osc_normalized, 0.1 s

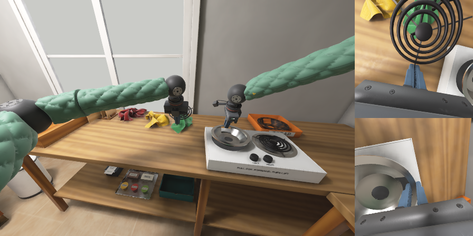R 632 -465 116, 28 -13 -95, 86 -41 31, 14. L 677 -186 158, 27 -13 -95, -43 -90 0, 2. Base. Camera 148 -30 463, 85 -25 -46, -28 -96 0

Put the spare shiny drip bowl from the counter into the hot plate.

[0.001, -0.001, -0.050, 0.000, 0.000, -0.021, 1.00, 0.000, 0.000, 0.000, 0.000, 0.000, 0.000, 1.00, 0.000, 0.000, 0.000]
